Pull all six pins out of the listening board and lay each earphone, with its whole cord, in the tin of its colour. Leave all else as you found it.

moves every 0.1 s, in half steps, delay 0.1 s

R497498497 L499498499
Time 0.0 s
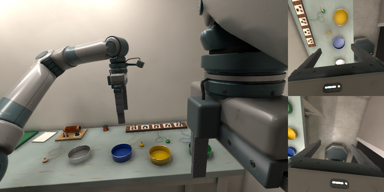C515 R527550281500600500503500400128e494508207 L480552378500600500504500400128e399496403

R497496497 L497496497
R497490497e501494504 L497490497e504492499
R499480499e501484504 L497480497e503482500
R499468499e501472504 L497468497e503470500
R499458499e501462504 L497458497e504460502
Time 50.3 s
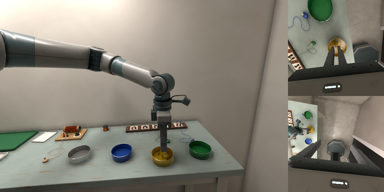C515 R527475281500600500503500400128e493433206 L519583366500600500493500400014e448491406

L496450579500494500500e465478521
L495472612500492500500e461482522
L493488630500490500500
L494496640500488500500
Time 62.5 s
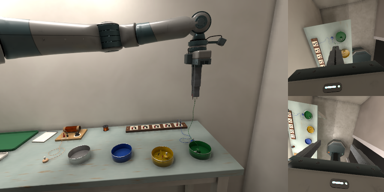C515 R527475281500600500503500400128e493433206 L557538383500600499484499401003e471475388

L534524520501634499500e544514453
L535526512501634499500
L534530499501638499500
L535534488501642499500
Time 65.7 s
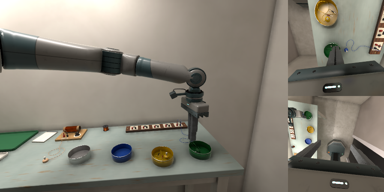C515 R527475281500600500503500400128e493433206 L552584373500600500481500598003e470497388

L528524475
L536522486
L540522499
L542520508
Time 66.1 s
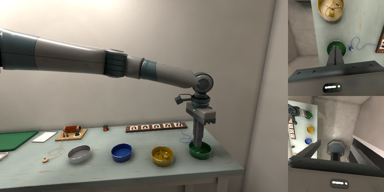C515 R527475281500600500503500400128e493433206 L558589371499600500481500598003e476499381

L531516510
hold
L505502503
hold
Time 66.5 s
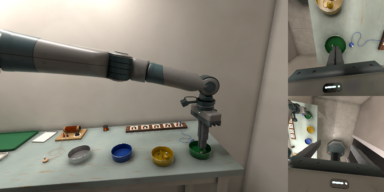C515 R527475281500600500503500400128e493433206 L562591372500600500481500598003e479501376

hold
hold
L497496497500500500511
hold
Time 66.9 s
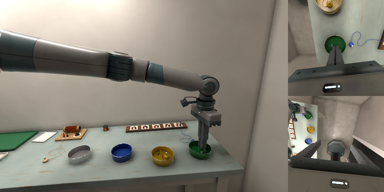C515 R527475281500600500503500400128e493433206 L562591372500600500481500598014e479501376

hold
L497486500
L499470499
L499454499
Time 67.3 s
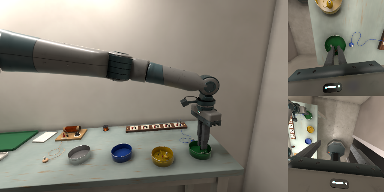C515 R527475281500600500503500400128e493433206 L562590372500600500481500598014e479501376

L497448497
L496456498
L496472498
hold
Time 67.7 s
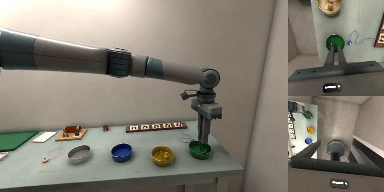C515 R527475281500600500503500400128e493433206 L562583372500600500481500598014e478497378

hold
hold
hold
hold
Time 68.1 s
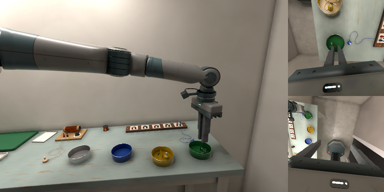C515 R527475281500600500503500400128e493433206 L562583372500600500481500598014e478497378

hold
L495496497
hold
hold
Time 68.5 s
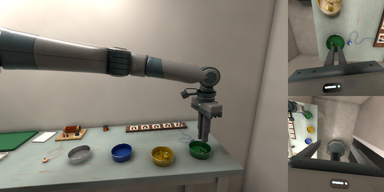C515 R527475281500600500503500400128e493433206 L562583372500600500481500598014e478497379

hold
hold
hold
hold
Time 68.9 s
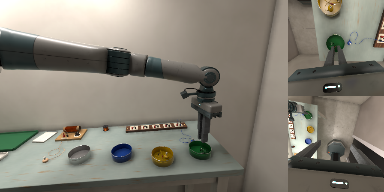C515 R527475281500600500503500400128e493433206 L562583372500600500481500598014e478497379

hold
hold
hold
hold
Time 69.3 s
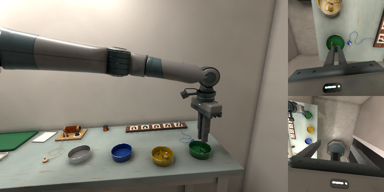C515 R527475281500600500503500400128e493433206 L562583372500600500481500598014e478497379

hold
hold
hold
hold
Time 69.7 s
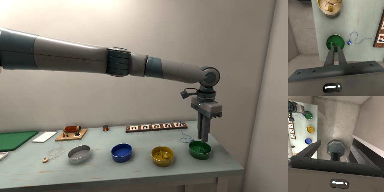C515 R527475281500600500503500400128e493433206 L562583372500600500481500598014e478497379

hold
hold
hold
hold
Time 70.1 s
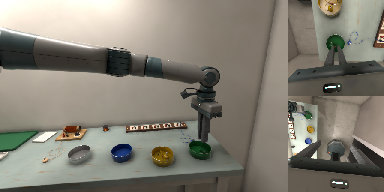C515 R527475281500600500503500400128e493433206 L562583372500600500481500598014e478497379

hold
hold
hold
hold
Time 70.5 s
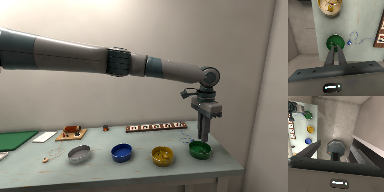C515 R527475281500600500503500400128e493433206 L562583372500600500481500598014e478497379

hold
hold
hold
hold
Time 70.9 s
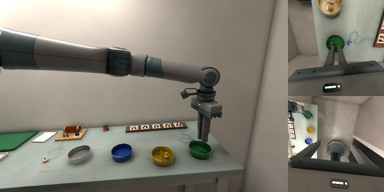C515 R527475281500600500503500400128e493433206 L562583372500600500481500598014e478497379

hold
hold
hold
L497494508500480500510
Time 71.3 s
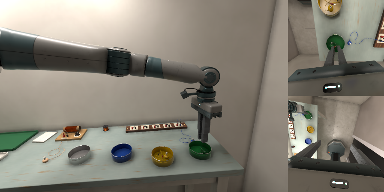C515 R527475281500600500503500400128e493433206 L562583372500600500481500598014e478497379

L493492519500456500500
L489490539500420500500e496496504
L486488556499394499500e492494512
L482484573499374499500
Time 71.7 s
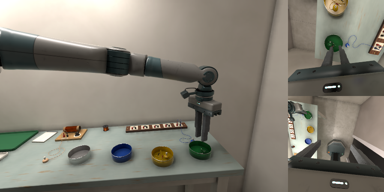C515 R527475281500600500503500400128e493433206 L561582377500600500450500586024e477496380

L480482582497366497500
L478480587497364497500
L477482588496364498500
L478484589496364498500e482496516
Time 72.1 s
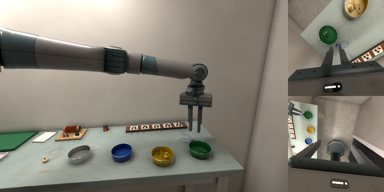C515 R527475281500600500503500400128e493433206 L558580390502600498405502531024e473496385

L478486589493362498500e488496513
L478488589493362498500
L478490589492362497500
L479494591493364495500
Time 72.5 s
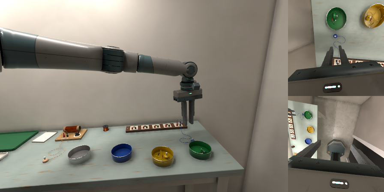C515 R527475281500600500503500400128e493433206 L555578405505600497409503458024e470495389

L478500589493364493500
L478502584493364493500
L479504578492366491500e482504516
L484504563493384493500
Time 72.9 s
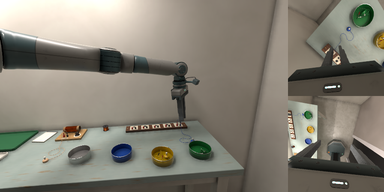C515 R527475281500600500503500400128e493433206 L552579419510599498462502408024e465496393

L486502547495408494500
L490500525496442496500
L494498511
L496498501500488497500
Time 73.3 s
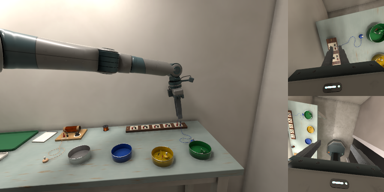C515 R527475281500600500503500400128e493433206 L551580425513599500502500400024e463496395

hold
hold
hold
L497510500
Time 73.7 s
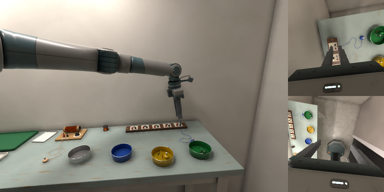C515 R527475281500600500503500400128e493433206 L551580425514599501504500400024e463496395

L497524503
L497536503
L497540500
L497540497
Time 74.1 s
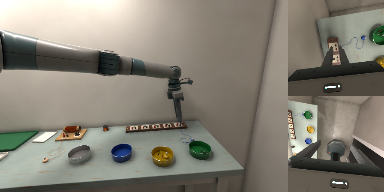C515 R527475281500600500503500400128e493433206 L551585426514599500504500400024e464499393

L495536497
L496524498
hold
hold
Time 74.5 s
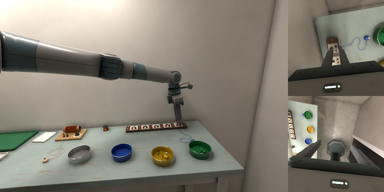C515 R527475281500600500503500400128e493433206 L551590426514599500504500400024e466502391

L495498497
hold
L495496497500500500476
hold
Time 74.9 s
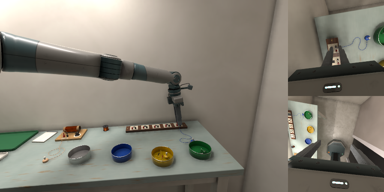C515 R527475281500600500503500400128e493433206 L551590426514599501504500400018e466502391

L496496496
hold
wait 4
L495496494
hold
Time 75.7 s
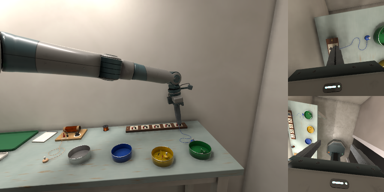C515 R527475281500600500503500400128e493433206 L551590426514599500504500400003e466502390

hold
hold
hold
L495494494
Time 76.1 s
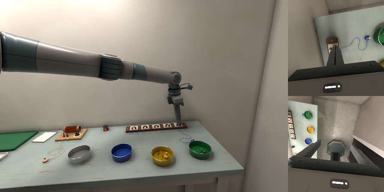C515 R527475281500600500503500400128e493433206 L551590426514599501504500400003e466502391

L496492496
L496486496
L496482496
L496472496
L495464494
L495454494
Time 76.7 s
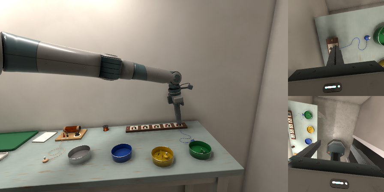C515 R527475281500600500503500400128e493433206 L551589426514599500504500400003e465501392

L495452494
L495466497
L496480498
hold
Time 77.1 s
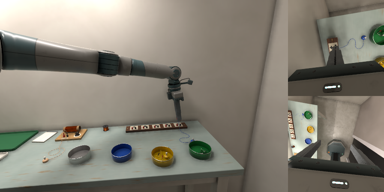C515 R527475281500600500503500400128e493433206 L551582426514599500504500400003e464498394

hold
hold
hold
L498478491500500503500
L500458482497498505500
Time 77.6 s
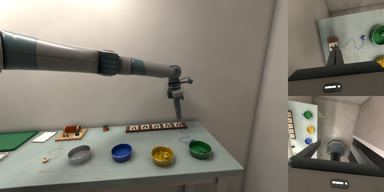C515 R527475281500600500503500400128e493433206 L551582426514599500504500400003e464498394

L503432465494484508500
L506414449491468511500e531456480
L506404435489456512500
L508398425489450512500
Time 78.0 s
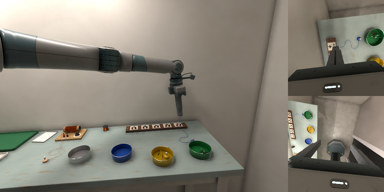C515 R527475281500600500503500400128e493433206 L552573421510599498513497401003e466491393

L510396416491448511500
L512398411492446509500
L512398409494446508500
L512398411497446505500
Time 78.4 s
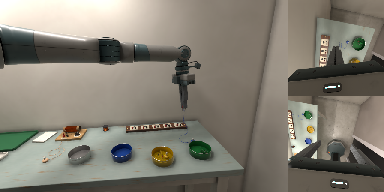C515 R527475281500600500503500400128e493433206 L555557409505600496541494409003e467483392

L510398416498446504500e518450484
L511398423498446504500e523450477
L509398433498446504500e524448473
L506398444498446504500
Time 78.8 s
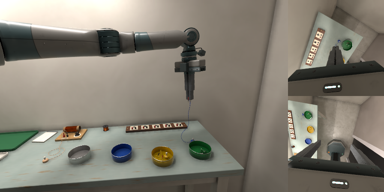C515 R527475281500600500503500400128e493433206 L557541396504600496566494425003e469475391

L495392461498446504500
L482386476500446503500
L467392484500446503500
L453406486501446504500
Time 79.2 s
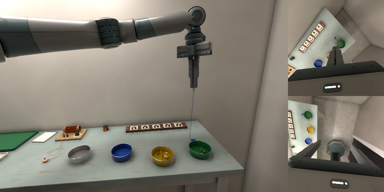C515 R527475281500600500503500400128e493433206 L556525390503600497585496447003e468467390

L439430485500446506500
L427452482498446504500e451482538
L415472480500446503500e439492549
L401486476500446503500e429500555
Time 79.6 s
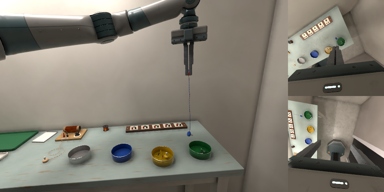C515 R527475281500600500503500400128e493433206 L548514388502600498597497475003e461464396

L385494474500446503500e419508559
L376496472498446504500e415510558
L369498470498446504500
L364498468498448504500
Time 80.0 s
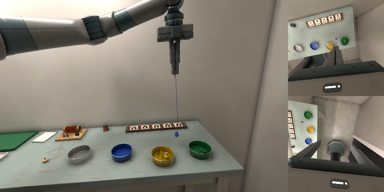C515 R527475281500600500503500400128e493433206 L531513385502600499600498504003e446465406

L363500467500460503500
L363500467500474503500
L364498468500486503500
L364498468
